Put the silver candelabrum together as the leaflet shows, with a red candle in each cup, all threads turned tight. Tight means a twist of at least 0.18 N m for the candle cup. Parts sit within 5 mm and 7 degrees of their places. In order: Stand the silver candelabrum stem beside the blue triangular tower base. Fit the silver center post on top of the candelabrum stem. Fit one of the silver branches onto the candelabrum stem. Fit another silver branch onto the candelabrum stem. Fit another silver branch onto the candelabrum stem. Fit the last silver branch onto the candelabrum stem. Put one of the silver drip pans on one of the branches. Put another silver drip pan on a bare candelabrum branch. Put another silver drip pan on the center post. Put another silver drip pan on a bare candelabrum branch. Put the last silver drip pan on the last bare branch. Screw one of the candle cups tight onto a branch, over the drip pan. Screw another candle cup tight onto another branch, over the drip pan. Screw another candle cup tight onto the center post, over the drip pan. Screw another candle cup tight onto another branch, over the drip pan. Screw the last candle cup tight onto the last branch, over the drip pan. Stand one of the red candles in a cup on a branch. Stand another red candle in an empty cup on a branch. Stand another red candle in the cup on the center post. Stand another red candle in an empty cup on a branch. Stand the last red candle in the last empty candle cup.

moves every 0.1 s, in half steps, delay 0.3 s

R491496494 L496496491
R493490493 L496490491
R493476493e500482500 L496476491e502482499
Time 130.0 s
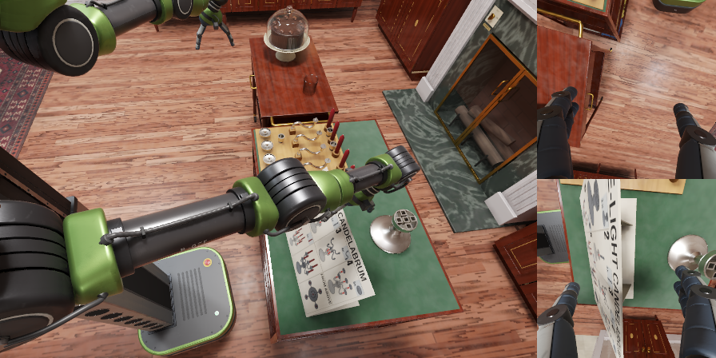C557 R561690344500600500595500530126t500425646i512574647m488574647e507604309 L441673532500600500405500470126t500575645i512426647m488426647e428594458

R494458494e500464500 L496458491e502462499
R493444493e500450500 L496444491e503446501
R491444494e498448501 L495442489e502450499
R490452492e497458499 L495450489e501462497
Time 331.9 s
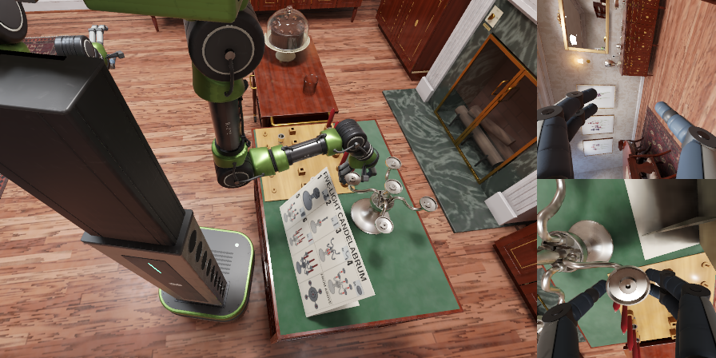C557 R576703383501600499400501501049t500467645i512533646m488534647e475656361 L355645483487518598502598482080t500549646i512452647m488452647e372654354

R499510498t500505499i500496499m500495499
Rt500499500i500501500m500501500
Rt500498500i500502500m500502500
R499500498t500497500i500503500m500503500
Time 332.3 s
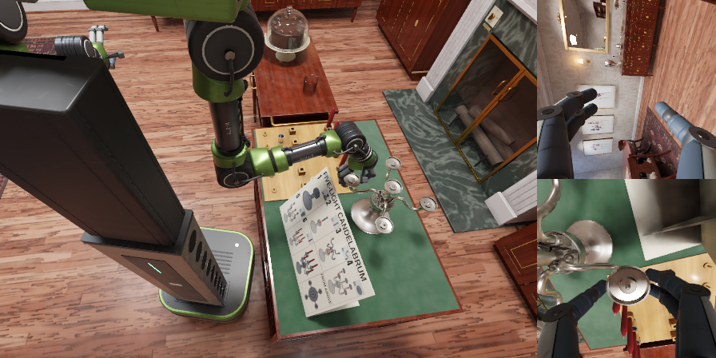C557 R576706383501600499400501501050t500467645i512533646m488534647e475656361 L355645483487518598502598482080t500549646i512452647m488452647e372654354

Rt500496500i500504500m500504500
Rt500493500i500506500m500506500
Rt500495500m500504500
hold
Ri500501500
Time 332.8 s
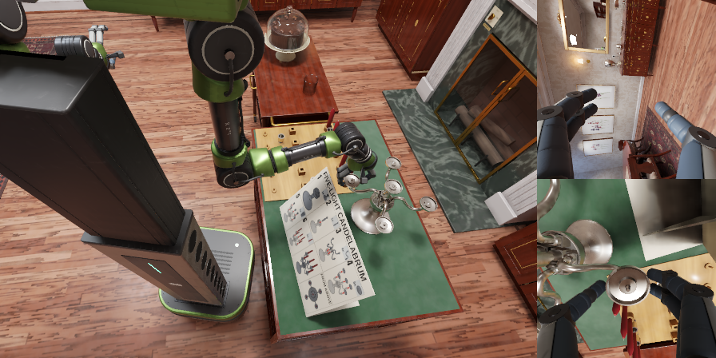C557 R576707383501600499400501501059t500462645i512537646m488538647e475656361 L355645483487518598502598482080t500549646i512452647m488452647e372654354

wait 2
R499474498
R499456503502502499500t500505500i500496500m500496500
R503462522502512499500t500512500i500488500m500488500
R504492545500526500500t500508500i500492500m500492500
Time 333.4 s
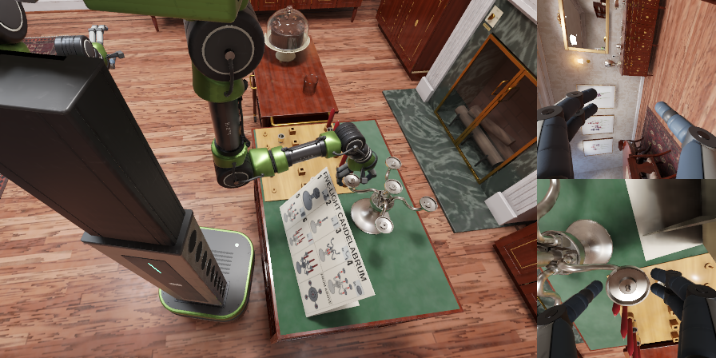C557 R576707383501600499400501501066t500458645i512541646m488541647e475656361 L355645483487518598502598482080t500549646i512452647m488452647e372654354

R508534569501540502500t500505500
R510570587501550502500t500502500i500498500m500497500
R504594593503556501500t500504500i500497500m500496500
R494604593502558499500t500506499i500495499m500495499
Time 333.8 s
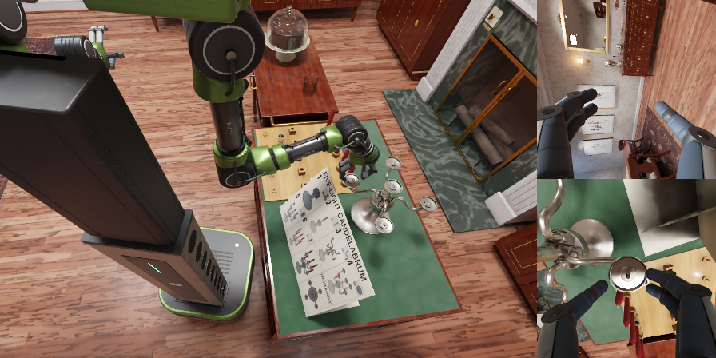C557 R576702387501600499400501510049t500467645i512533646m488533647e478656362 L355645483487518598502598482080t500549646i512452647m488452647e372654353

R466602575502560499500t500507499i500494499m500494499
R442594558502558499500t500501500i500498500m500498500
R433584533502548499500t500497501i500501501m500501501
R439576517502536499500
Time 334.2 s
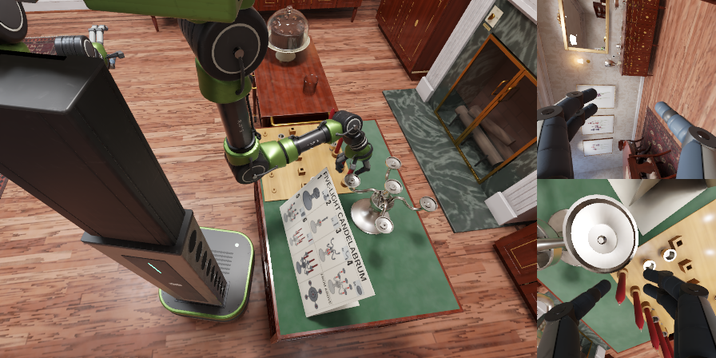C557 R577718403500600499408500540040t500472645i512529646m488528646e487656367 L355645483487518597502598482080t500549646i512452647m488452647e372654354

R458566506502522499500m500501500
R478554503
R491534501
R497518499
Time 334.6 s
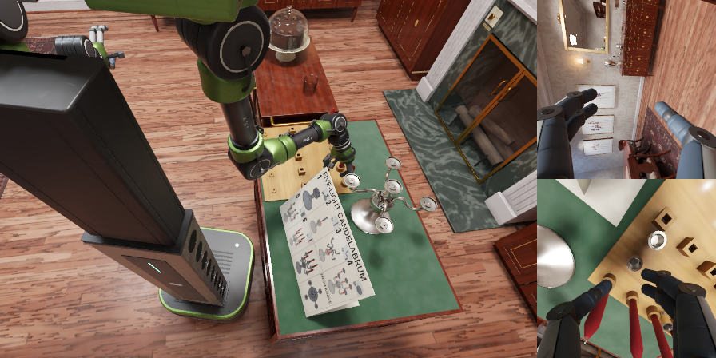C557 R567732409500600500422500562041t500471645i512529647m488528647e486656369 L355645483487518597502598482080t500549646i512452647m488452647e372654353

hold
hold
hold
R498510497
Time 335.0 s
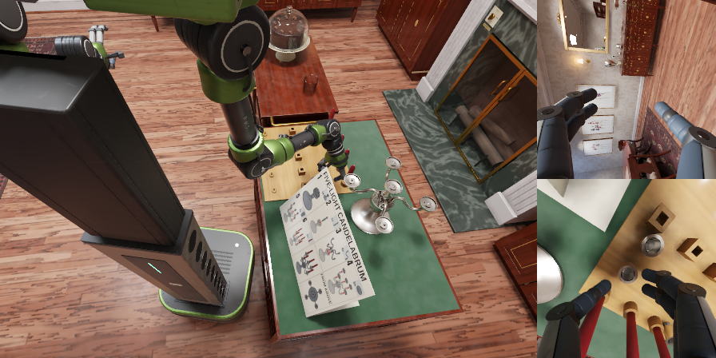C557 R565738409501600500424500565041t500470645i512529647m488528647e487656369 L355645483487518597502598482080t500549646i512452647m488452647e372654354

R498524497501500502500
R498538497
R499544498
R498540497
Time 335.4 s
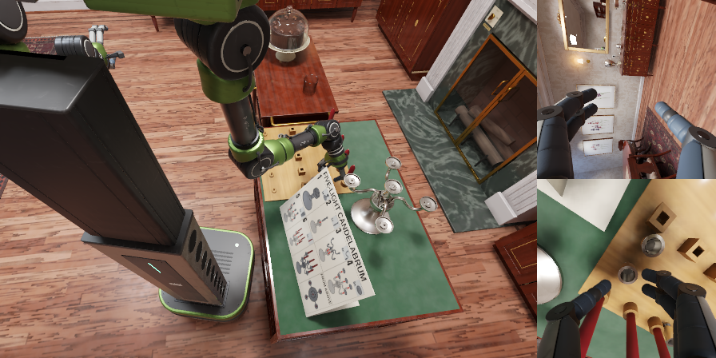C557 R565739409501600500424500565041t500470645i512529647m488528647e487655370 L355645483487518597502598482080t500549646i512452647m488452647e372654354

R499532498t500504500i500496500m500496500
R499520498t500505500i500495500m500495500
R499512498i500495500m500495500
Rt500505500i500495500m500495500
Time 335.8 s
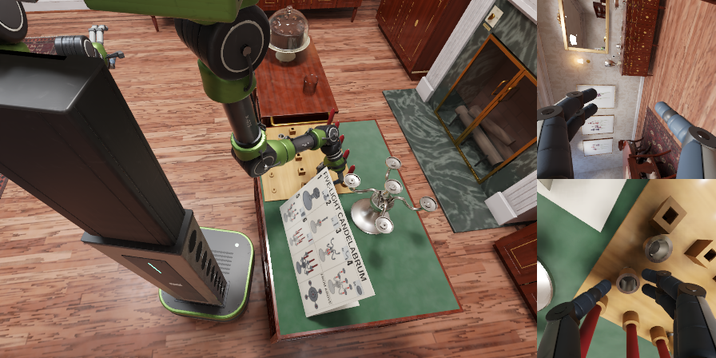C557 R565746409500600500424499565041t500470645i512529647m488528647e490655371 L355645483487518597502598482080t500549646i512452647m488452647e372654354

Rt500504500i500495500m500495500
Rt500504500i500495500m500495500
Rt500504500i500495500m500495500
Rt500504500i500495500m500499500
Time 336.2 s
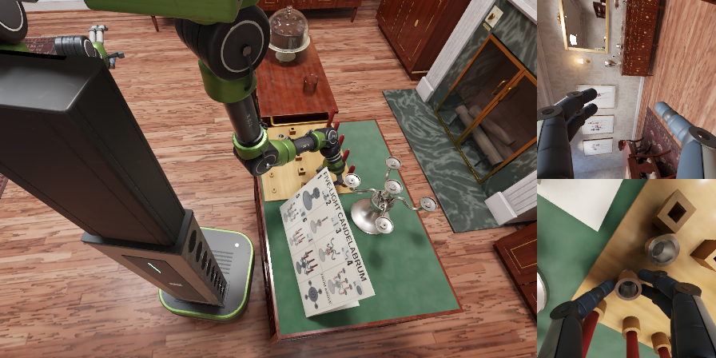C557 R565748409500600501424499565029t500477645i512523647m488522647e490655372 L355645483487518597502598482080t500549646i512452647m488452647e372654354

Rt500503499i500498499m500498499
R499500498t500508497i500494498m500493498
Rt500513495i500489496m500488496
Rt500513495i500488496m500488496
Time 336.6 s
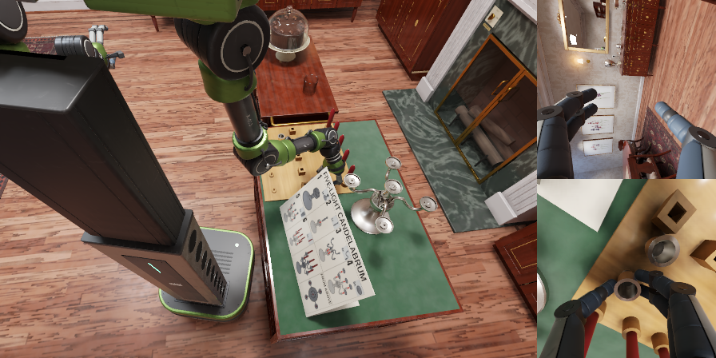C557 R565748409500600501424499565023t500480646i512519647m488520647e490655372 L355646483487518597502598482080t500549646i512452647m488452647e372654353

Rt500514495i500488496m500488496
hold
hold
R499480498t500513495i500488496
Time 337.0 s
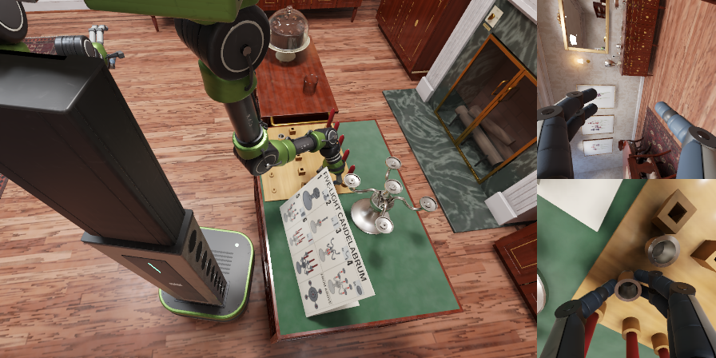C557 R565748409500600501424499565020t500481645i512518647m488518646e490655372 L355645483487518597502598482080t500549646i512452647m488452647e372654354

R499458498
R504430499499500498500
R508408502
R511386502497502499500
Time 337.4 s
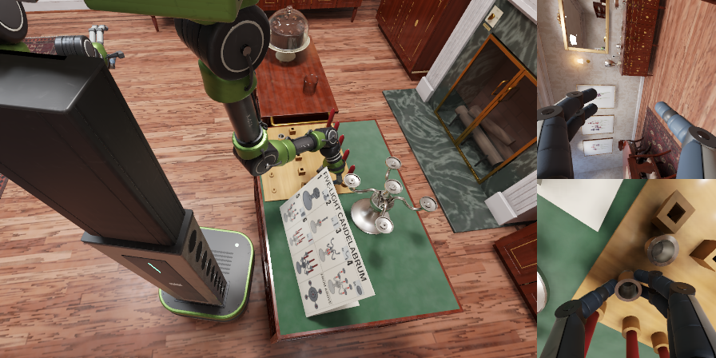C557 R565746409500600500424500565020t500481645i512518647m488518646e489655371 L355645483487518597502598482080t500549646i512452647m488452647e372654354

R508372502
R508364502498500504500
R508362497497498507500
R520366494493492519500
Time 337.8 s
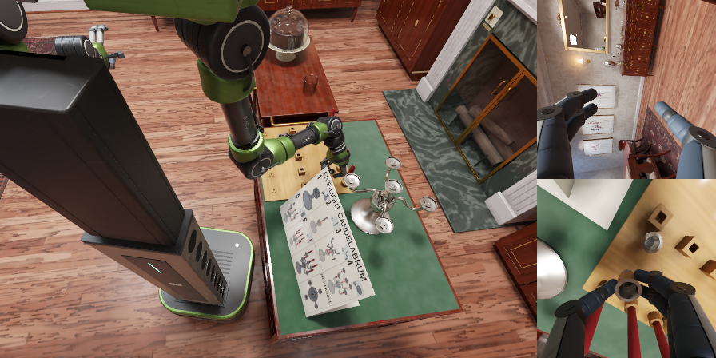C557 R567729409501600499424501565020t500481645i512518647m488518646e487656369 L355645483487518598502598482080t500549646i512452647m488452647e372654353

R538372492491488530500
R566388487491480540500
R593408481491474544500
R611432469496470537500
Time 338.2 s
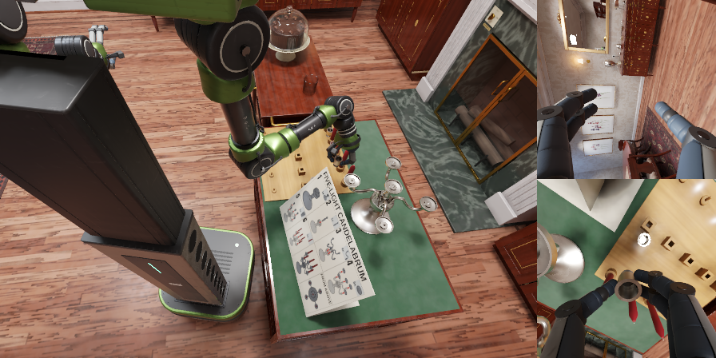C557 R569707409493600496422496563020t500481645i512518647m488518646e490655371 L355645483487518598502598482080t500549646i512452647m488452647e372654353

R623450457502470525500
R623464447509472513500
R622472438512474504500
R618480431514476496500
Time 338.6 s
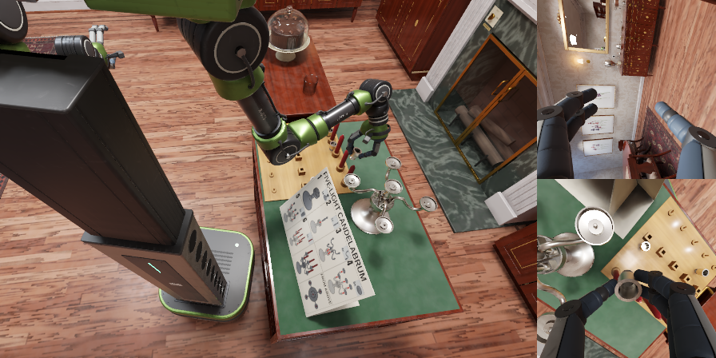C557 R586694405472596490416481550020t500481645i512518647m488518646e511649379 L355646483487518597502598482080t500549646i512452647m488452647e372654353

R617486427514478488500
R614490422513480484500
R611490418512484482500
R607490415513486479500
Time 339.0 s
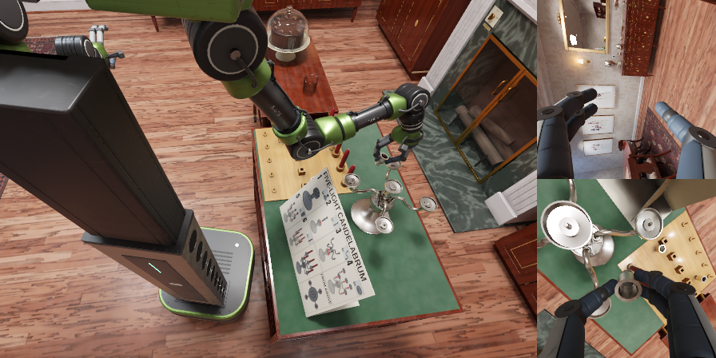C557 R606691395472596493410476536020t500481645i512518647m488518646e524643378 L355645483487518598502598482080t500549646i512452647m488452647e372654353

R602488411512488478500
R595486408509488477500
R586486409508490476500
R572490416504494478500
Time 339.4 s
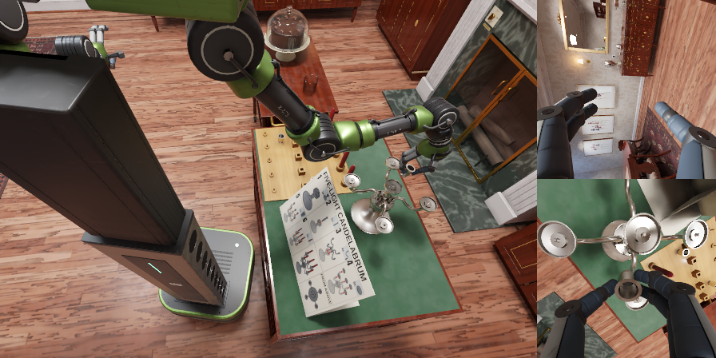C557 R625690381482598498405483527020t500481645i512518647m488518646e533638372 L355645483487518598502598482080t500549646i512452647m488452647e372654353

R555498427504496481500
R532512447
R513524465
R499522481
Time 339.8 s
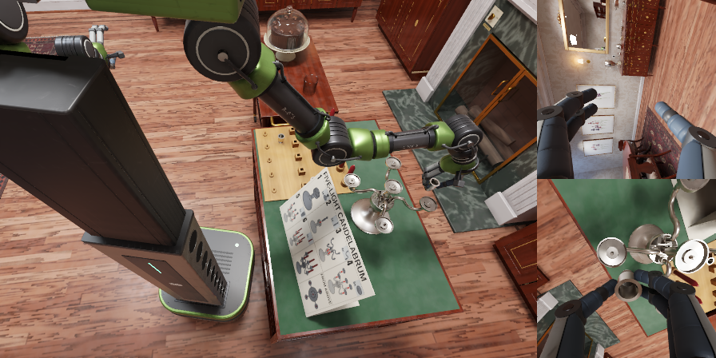C557 R638689367493600501403493522020t500481645i512518647m488518646e539634366 L355645483487518598502598482080t500549646i512452647m488452647e372654354

hold
hold
hold
hold
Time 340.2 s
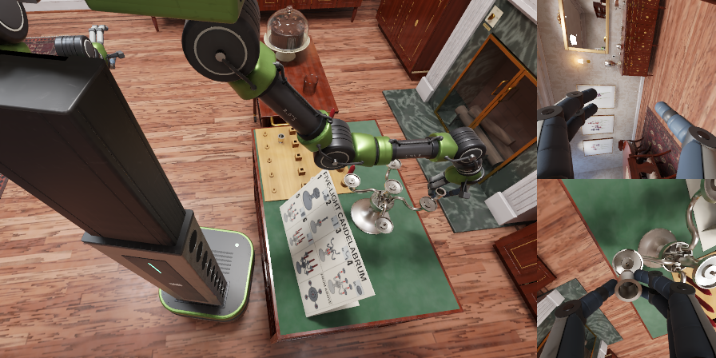C557 R640692363496600501402496521020t500481645i512518647m488518646e539634364 L355645483487518598502598482080t500549646i512452647m488452647e372654354

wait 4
R496502493500496500500
R492508488501492502500
R491512487501490502500
R492514488501490502500
R494514492
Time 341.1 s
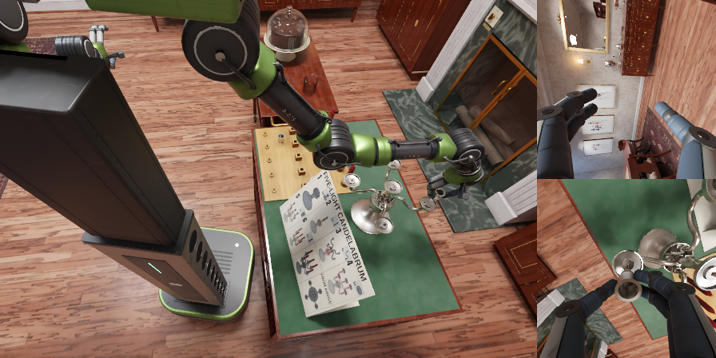C557 R640693363496600501402496520020t500481645i512518647m488518646e538635364 L355645483487518598502598482080t500549646i512452647m488452647e372654354

R497512495
R498512497
R497512499
R497512499
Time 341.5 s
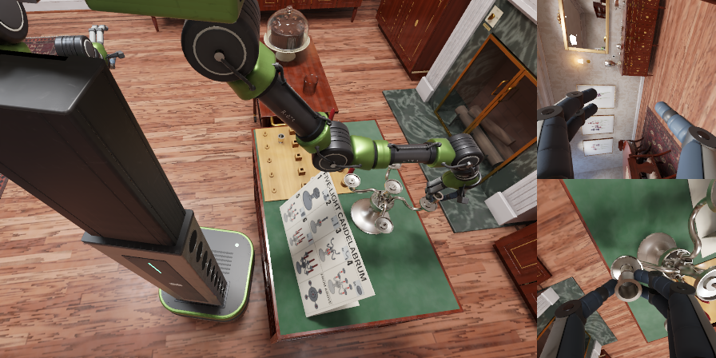C557 R639695361495600502401495515020t500481645i512518647m488518646e538635363 L355645483487518598502598482080t500549646i512452647m488452647e372654354

R497510499
hold
hold
hold
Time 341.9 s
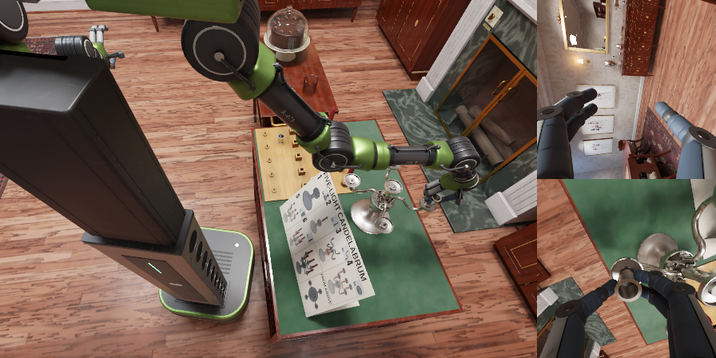C557 R639698361495600502401495515020t500481645i512518647m488518646e538635363 L355645483487518598502598482080t500549646i512452647m488452647e372654354

R496500498499534498500t500515494i500485494m500485494
R495498496496570498500t500523490i500479491m500479491
R496498498496596498500t500524489i500479491m500479491
R496498498494604499500
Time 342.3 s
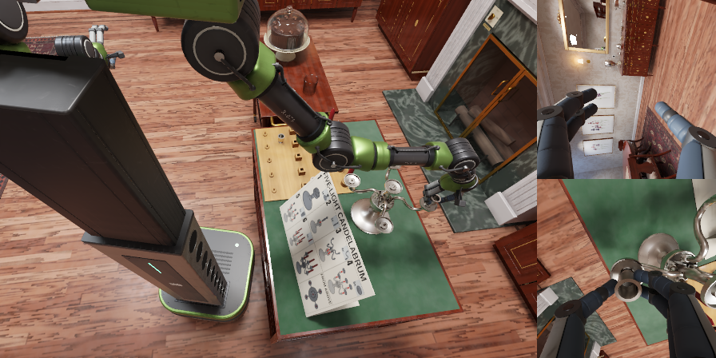C557 R639698361495600502401495516020t500481645i512518647m488518646e538635363 L355645483487518598502598482080t500549646i512452647m488452647e372654354

R496498498494608499500
R496498498494608499500
R496498498494610502500
R496498498494602502500t500519492i500484494m500484494
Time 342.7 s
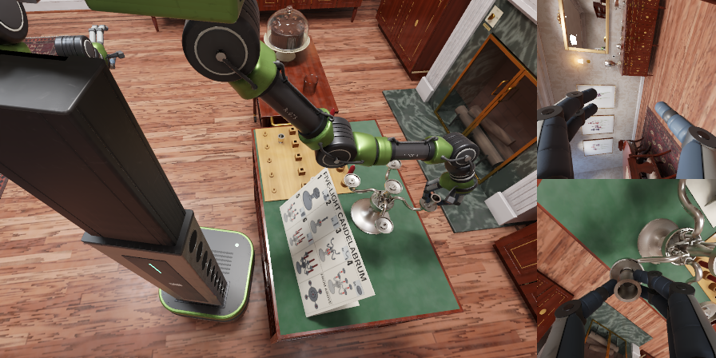C557 R639698361496600502422496562019t500481645i512517646m488517646e542631366 L355645483487518598502598482080t500549646i512452647m488452647e372654354

R496496498496568501500t500507498i500495498m500495498
R498496497497522499500t500499500i500501500m500501500
R499498498500462500500t500498500i500502500m500502500
R497498499503414501500t500498500
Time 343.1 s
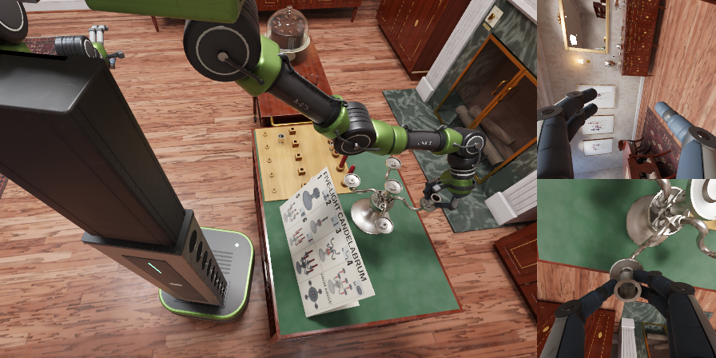C557 R639699361497600502471498596019t500481645i512517646m488517646e553619369 L355645483487518598502598482080t500549646i512452647m488452647e372654354

R497498499504384499500m500501500
R497496499503372498500
R499496498504368495500
R499496498504374495500t500499500i500501500m500501500
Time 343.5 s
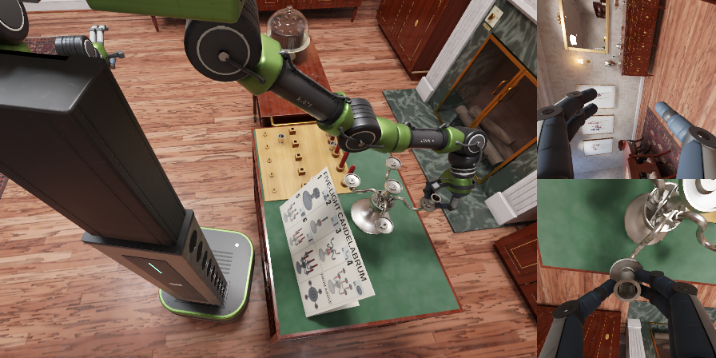C557 R639699361496600501451497587025t500478645i512520646m488520646e546627368 L355645483487518597502598482080t500549646i512452647m488452647e372654354

R501496497501414494500t500508498i500494499m500494499
R501496497499468496500t500517494i500487496m500487496
R499498496499534498500t500524489i500481493m500481493
R498498497498584501500t500520492i500486495m500484494
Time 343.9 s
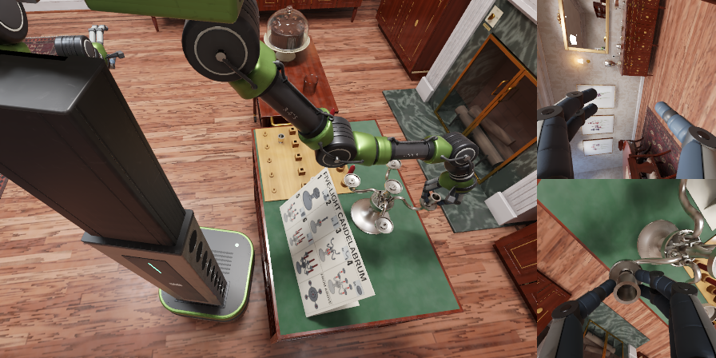C557 R639699361496600501405496532026t500477645i512520646m488520646e538635364 L355645483487518598502598482080t500549646i512452647m488452647e372654354

R498496497498616501500t500514495i500490497m500486496
R498496497496628501500t500510497i500493498m500489497
R498496497493626500500
R498496497493618500500i500492497
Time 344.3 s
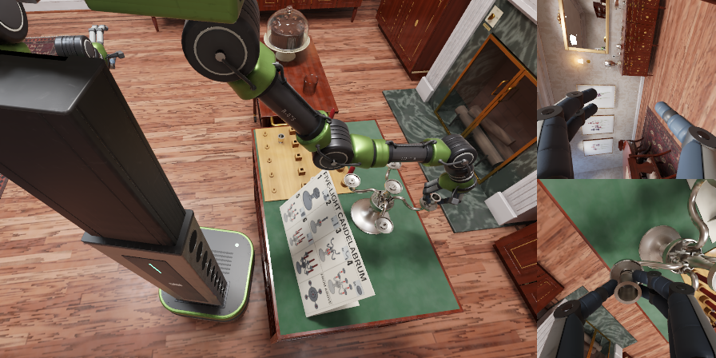C557 R639699361496600502413496549020t500481644i512516645m488519646e541633366 L355645483487518598502598482080t500549646i512452647m488452647e372654354

R498496497493590500500t500506498i500496498m500494498
R498494494496550501500t500501500i500499500m500499500
R499494496497494499500t500499500i500501500m500501500
R498496497502440499500t500498500i500501500m500501500
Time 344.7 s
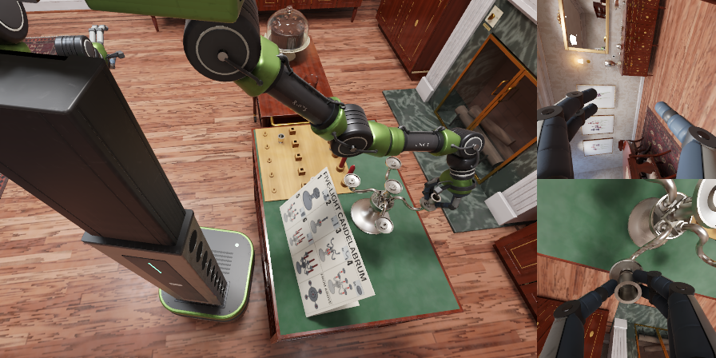C557 R639699361497600502464497593020t500481644i512517646m488519646e552620369 L355645483487518598502598482080t500549646i512452647m488452647e372654354

R499496498503400498500
R496496498503378498500
R496496498503370498500
R497496499503368498500
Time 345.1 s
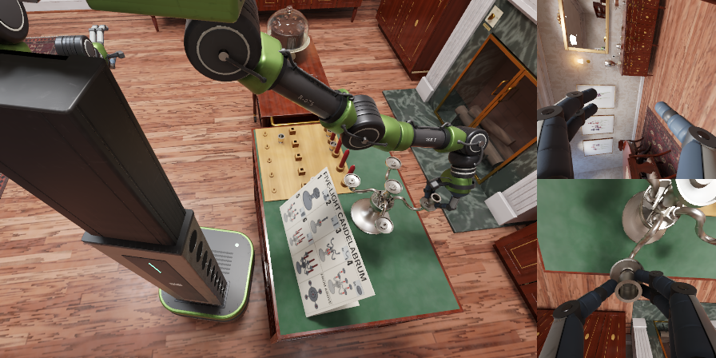C557 R639699361497600502459497591025t500479644i512520646m488521647e548625368 L355645483487518597502598482080t500549646i512452647m488452647e372654354

R499496498502388496500i500499500m500498499
R501498497501434494500t500511497i500492498m500490497
R501498497501494497500t500520492i500484494m500483494
R498498497499556498500t500523490i500482493m500481493
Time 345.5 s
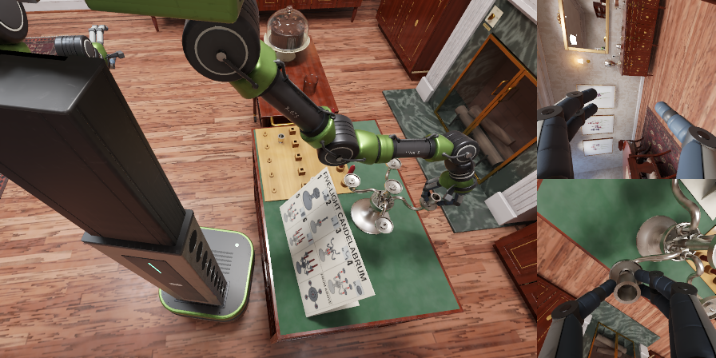C557 R639698361495600501409495541026t500478644i512519646m488521647e539634364 L355645483487518597502598482080t500549646i512452647m488452647e372654354

R496498498498600501500t500518492i500486495m500483494
R498498497496624501500t500513496i500491497m500487496
R498498497494628502500
R499496496493624500500m500486496
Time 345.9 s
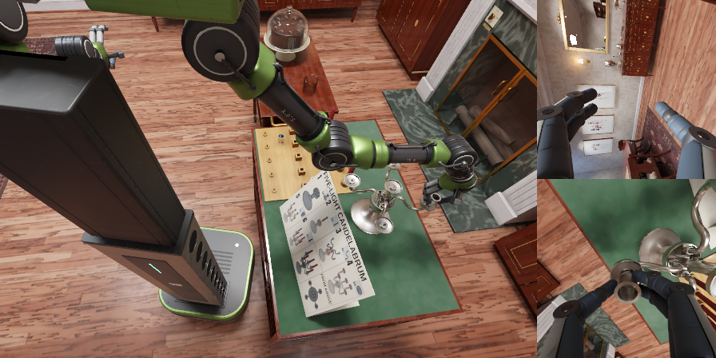C557 R639699361496600501408496540019t500481644i512515645m488519646e540634365 L355645483487518598502598482080t500549646i512452647m488452647e372654354

R499496496493612500500t500511496i500492497m500489496
R498496494494574499500t500504499i500497499m500495499
R498494494497530499500t500499500i500500499m500501500
R499496496500470500500t500498500i500501500
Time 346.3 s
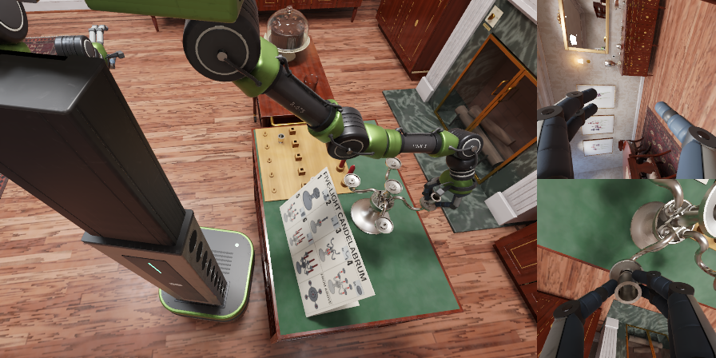C557 R639699361496600502456496590020t500481644i512516646m488519646e551622369 L355645483487518598502598482080t500549646i512452647m488452647e372654354

R499496498502422499500
R497496499502390499500i500499500
R496496498503374498500
R496496498503368498500i500497499
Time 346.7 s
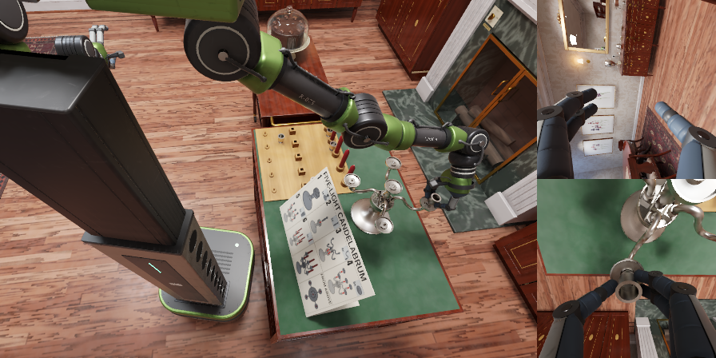C557 R639699361497600502467497594024t500479644i512519646m488521647e550623369 L355645483487518597502598482080t500549646i512452647m488452647e372654353

R499496498504370495500t500497501i500500501m500498500
R501496497501406494500t500505499i500496499m500494498
R501498497501456494500t500516494i500489496m500487495
R498498497499522498500t500522491i500484493m500483493
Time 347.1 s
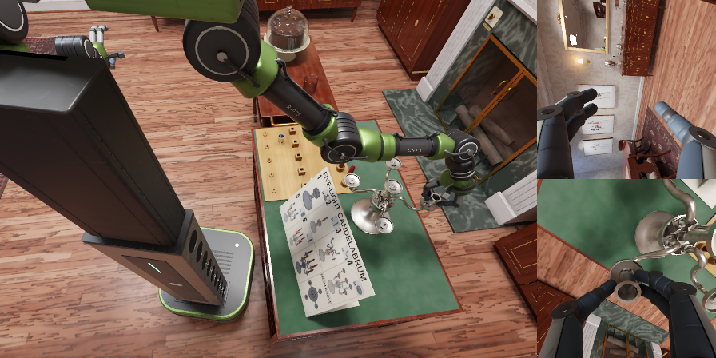C557 R639698361495600501414495550024t500478644i512518646m488521646e539634365 L355645483487518597502598482080t500549646i512452647m488452647e372654354

R498498497498576501500t500516494i500487495m500486495
R498498497497612502500t500514495i500488496
R498498497496628501500t500512496i500490497m500488496
R498496497494626499500t500514495i500489497m500487496
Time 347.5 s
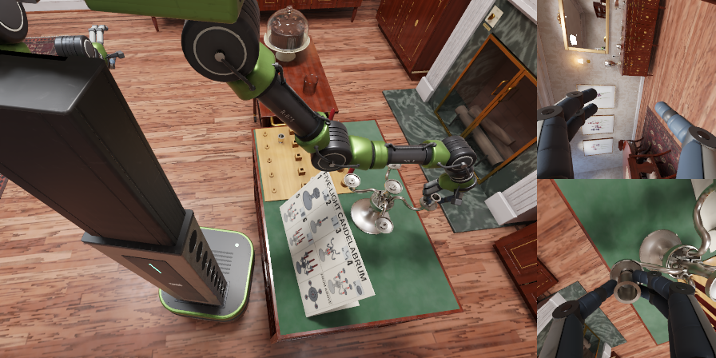C557 R639699361496600501405496532020t500481643i512516645m488518645e539634364 L355645483487518598502598482080t500549646i512452647m488452647e372654354

R499496496493620500500t500515494i500488495m500486495
R498496494493598500500t500509497i500492497m500491497
R498494494496558501500t500501500i500499500m500498500
R499494496497506499500t500499500i500501500m500501500
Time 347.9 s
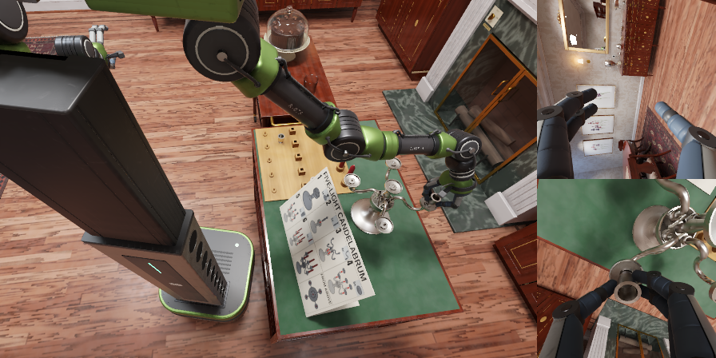C557 R639699361497600502448496585020t500481643i512516646m488519646e548625368 L355645483487518598502598482080t500549646i512452647m488452647e372654354

R499496498502450499500t500499500
R499496498503406501500
R496496498504382499500i500498499
R496496498503370498500i500497499
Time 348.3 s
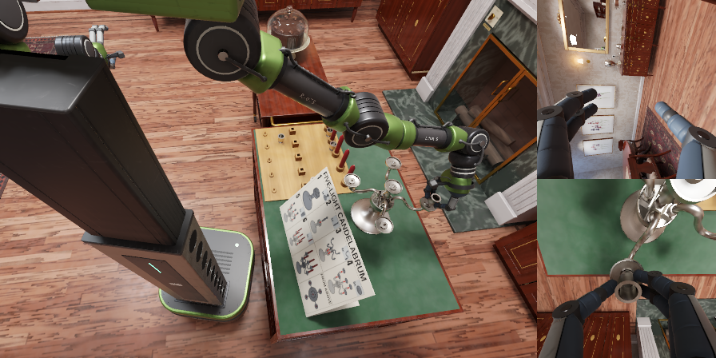C557 R639699361497600501473498596023t500479644i512519646m488521646e552621369 L355645483487518597502598482080t500549646i512452647m488452647e372654353

R496498498504366495500
R499498498504380495500t500503500i500497499m500496499
Rt500513496i500490497m500489497
R501498497499482496500t500521491i500485494m500483494
